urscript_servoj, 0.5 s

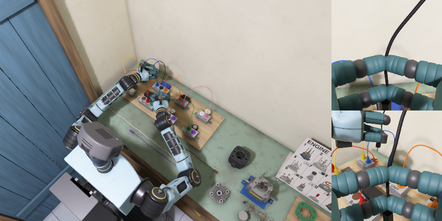R joints 47 12 -57 103 15 -43 121, 560 137 253, 69 69 -21, 71 -71 0, 0, tips 19 -3 108, 19 7 109, -19 5 110, -19 -4 110. L joints 31 36 -18 99 23 -41 110, 697 279 254, 97 -12 -21, -13 -99 0, 0, tips 19 4 109, 19 -6 110, -19 -5 110, -19 5 110. Torso joints 697. Base. Camera -46 -427 1408, 40 34 -85, 61 -79 -3
servoj([0.8141, 0.2175, -0.9879, 1.7984, 0.2603, -0.7554, 2.1200]) # right
rq_move(255) # right
set_thumb([0.019, -0.003, 0.108]) # right
set_index([0.019, 0.007, 0.109]) # right
set_middle([-0.019, 0.005, 0.110]) # right
set_ring([-0.019, -0.004, 0.110]) # right
servoj([0.5450, 0.6272, -0.3065, 1.7227, 0.4061, -0.7110, 1.9206]) # left
rq_move(255) # left
set_thumb([0.019, 0.004, 0.109]) # left
set_index([0.019, -0.006, 0.110]) # left
set_middle([-0.019, -0.005, 0.110]) # left
set_ring([-0.019, 0.005, 0.110]) # left
set_torso([0.697])
set_base([0.000, 0.000, 0.0000])

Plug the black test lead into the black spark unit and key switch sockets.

servoj([0.7879, 0.2632, -1.0327, 1.7205, 0.3479, -0.5511, 2.0543]) # right
set_thumb([0.019, 0.014, 0.088]) # right
set_index([0.019, -0.018, 0.077]) # right
set_middle([-0.019, -0.020, 0.076]) # right
set_ring([-0.019, 0.021, 0.077]) # right
servoj([0.5246, 0.6702, -0.3642, 1.6295, 0.5763, -0.5375, 1.8183]) # left
set_thumb([0.019, -0.014, 0.089]) # left
set_index([0.019, 0.019, 0.077]) # left
set_middle([-0.019, 0.020, 0.077]) # left
set_ring([-0.019, -0.020, 0.077]) # left
set_base([0.000, 0.000, 0.0001])
